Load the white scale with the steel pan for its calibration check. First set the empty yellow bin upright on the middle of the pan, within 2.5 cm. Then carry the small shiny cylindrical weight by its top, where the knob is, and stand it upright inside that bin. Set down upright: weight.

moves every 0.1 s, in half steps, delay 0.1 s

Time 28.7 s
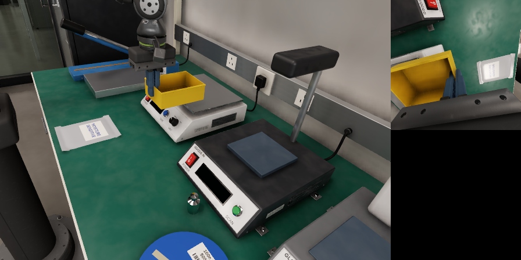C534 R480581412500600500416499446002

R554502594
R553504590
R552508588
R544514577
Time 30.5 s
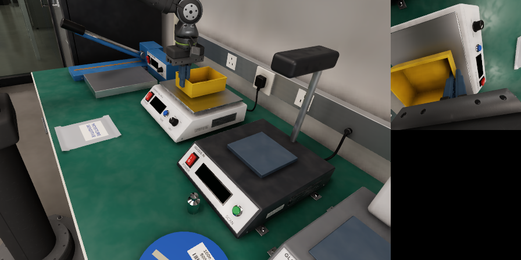C534 R497590442500600500416500446002

R500506500
R500504500500500500534
hold
hold
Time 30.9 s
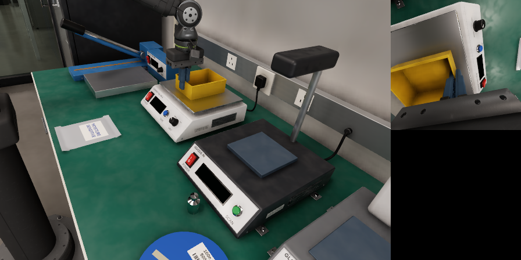C534 R497592442500600500416500446002

hold
hold
hold
hold
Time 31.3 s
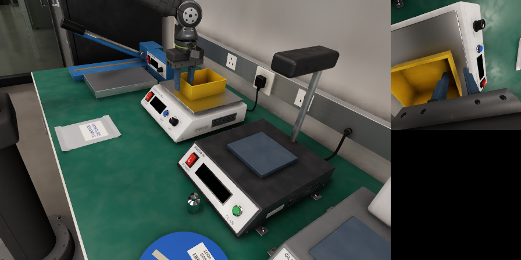C534 R497592442500600500416500446036

hold
R500486500
R501468497
R501446488
R504436474
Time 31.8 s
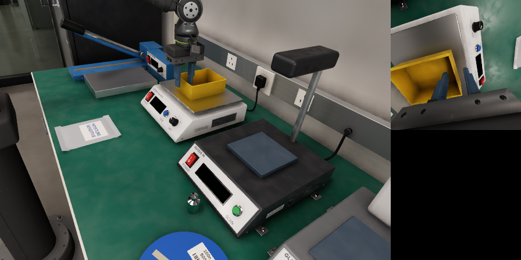C534 R497587442500600500416500446036

R506448442
R509468414
R511484400
R512492397
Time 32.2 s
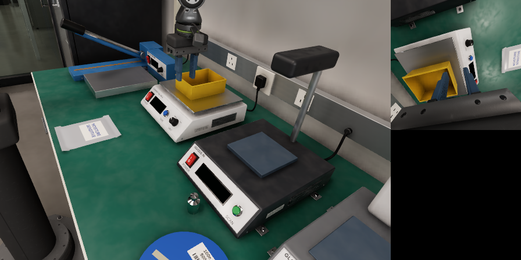C534 R499577424500600500416500446036

R512498397
R511498396
R512500397
R511500396
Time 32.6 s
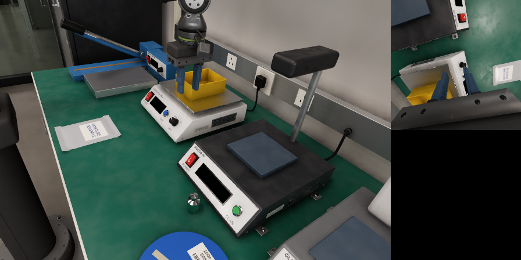C534 R502576402500600500416500446036

R512500397
R511500396
R510502398
R512500397
